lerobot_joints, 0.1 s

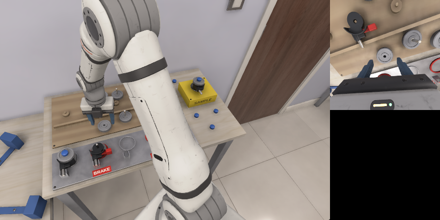R joints 8 30 115 0 34 34, 529 -64 940, -1 0 -100, -67 -75 0, 68. Torso joints 553. Base. Camera 50 155 1594, 39 -52 -76, -74 -66 6
{"j1.pos": 7.8, "j2.pos": 30.4, "j3.pos": 115.5, "j4.pos": 0.2, "j5.pos": 34.5, "j6.pos": 33.8, "grip.pos": 62, "t1.pos": 552.5, "forward.pos": 0.0, "left.pos": 0.0, "turn_left.pos": 0.0}

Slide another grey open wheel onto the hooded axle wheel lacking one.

{"j1.pos": 8.5, "j2.pos": 31.9, "j3.pos": 114.5, "j4.pos": 0.0, "j5.pos": 33.8, "j6.pos": 32.5, "grip.pos": 62, "t1.pos": 552.6, "forward.pos": 0.0, "left.pos": 0.0, "turn_left.pos": 0.0}
